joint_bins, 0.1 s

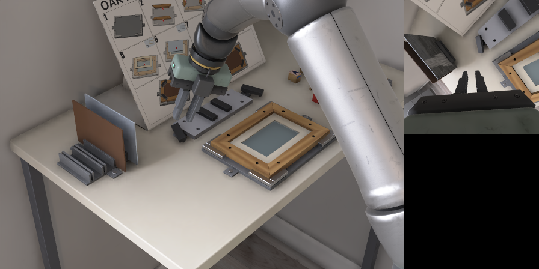R joints 5 39 -22 89 41 53 -11, 634 -144 959, 24 23 -94, -53 -79 -32, 17. Torso joints 522. Camera -93 570 1665, 55 -58 -60, -72 -69 0

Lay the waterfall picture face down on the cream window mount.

123 136 128 108 117 141 130 40 128
